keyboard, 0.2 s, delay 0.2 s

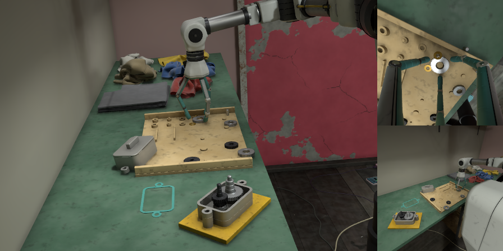R -5 579 1547, 0 100 0, 100 0 -7, 63, tips 0 -38 199, 33 19 199, -33 19 199. Base. Camera 608, -3 37 93, 100 8 0

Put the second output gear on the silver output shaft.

> f1 x1 thumb 0 1 0 middle 1 0 0
